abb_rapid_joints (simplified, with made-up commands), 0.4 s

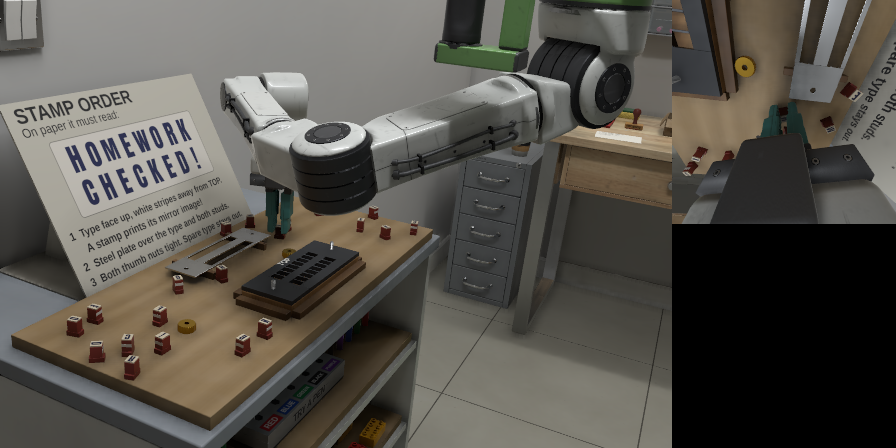R joints -57 73 87 101 -74 -96 -150, 777 37 48, 0 0 -100, 95 31 0, 13. Torso joints 374. Base. Camera 184 1010 487, 42 -84 -35, -88 -47 7
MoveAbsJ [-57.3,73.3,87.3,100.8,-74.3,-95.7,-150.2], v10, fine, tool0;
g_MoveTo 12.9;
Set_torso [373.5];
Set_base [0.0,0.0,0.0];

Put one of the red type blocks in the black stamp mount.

MoveAbsJ [-60.2,76.1,83.7,105.5,-78.1,-99.4,-148.5], v150, fine, tool0;
g_MoveTo 0.2;
Set_base [0.2,0.0,0.0];
